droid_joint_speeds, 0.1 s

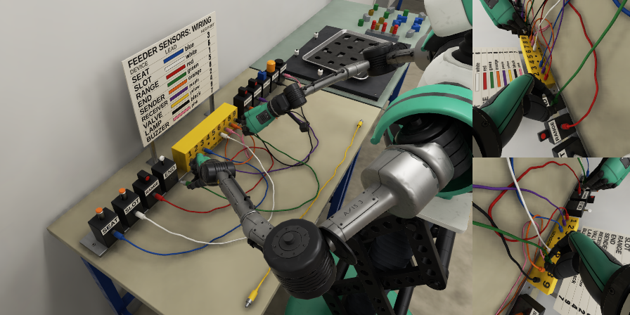R joints 55 34 -79 100 21 -51 -15, 537 -41 96, 66 -33 -68, 26 94 -20, 2, tips 15 35 124, 16 59 125, 7 45 62, -10 43 56, -22 41 51. L joints 48 66 -70 102 58 -27 -49, 537 269 98, 63 27 -73, -26 96 13, 1, tips 15 -36 123, 16 -60 125, 7 -45 63, -10 -43 56, -22 -42 51. Torso joints 385. Base. Camera 55 764 840, 40 -61 -69, -84 -55 -1

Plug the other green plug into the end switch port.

[0.29, -0.52, -0.13, -0.66, 0.62, 0.33, -0.70, 1.00, 0.000, 0.000, 0.000, 0.000, 0.000, 0.000, 0.000, 0.000, 0.000, 0.000, 0.000, 0.000, 0.000, 0.000, 0.000, 0.25, -0.22, -0.12, -0.51, 1.58, -0.02, -1.92, 1.00, 0.000, 0.000, 0.000, 0.000, 0.000, 0.000, 0.000, 0.000, 0.000, 0.000, 0.000, 0.000, 0.000, 0.000, 0.000, 0.000, 0.000, 0.000, 0.00]
